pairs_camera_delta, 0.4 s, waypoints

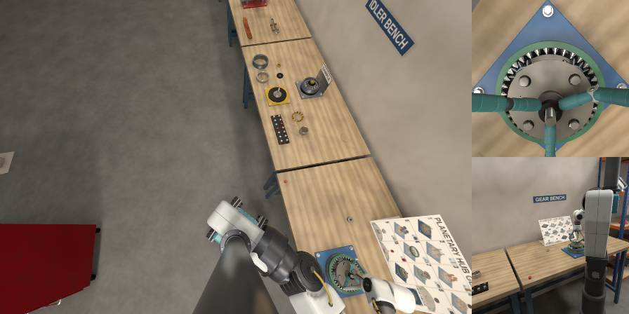R 573 601 892, 1 36 93, 92 -38 14, 25, tips 0 -19 166, 16 9 167, -17 10 166. Base. Camera 1123, -1 -37 -93

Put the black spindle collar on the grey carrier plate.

position x=+0 y=+3 z=+9 rotation rx=+0.1 ry=+0.0 rz=+0.0 grip=-15 thumb thumb_x=+0 thumb_y=+4 thumb_z=-2 index index_x=-6 index_y=-4 index_z=-3 middle middle_x=+6 middle_y=-4 middle_z=-3 | base forward=+0 left=+0 turn_left=+0.0
